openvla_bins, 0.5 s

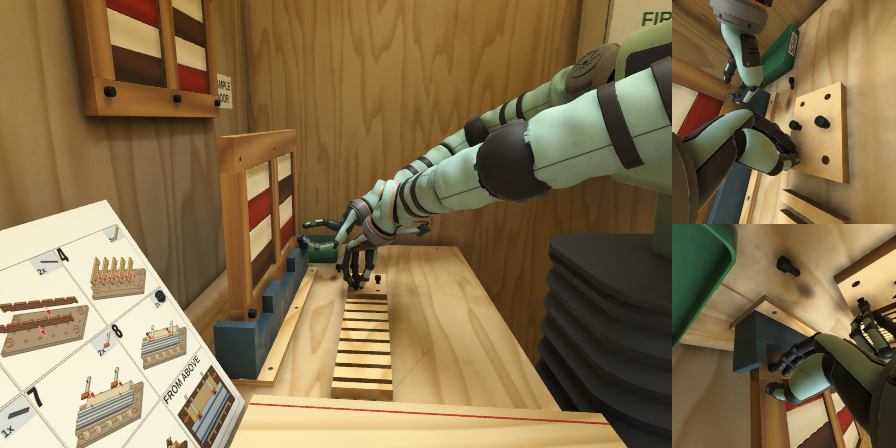R -66 20 957, -100 -6 -5, -3 88 -47, 20, tips 13 23 104, 17 55 105, 3 55 105. L 44 117 859, -10 98 15, 65 18 -74, 5, tips 13 -30 104, 18 -45 104, 4 -49 105. Base. Camera 353, -1 -97 -24

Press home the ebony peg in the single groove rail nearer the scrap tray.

136 128 127 128 128 128 63 128 128 128 128 129 129 128 128 128 128 128 128 128 128 128 0 128 128 128 128 128 128 128 128 128 128 128 128
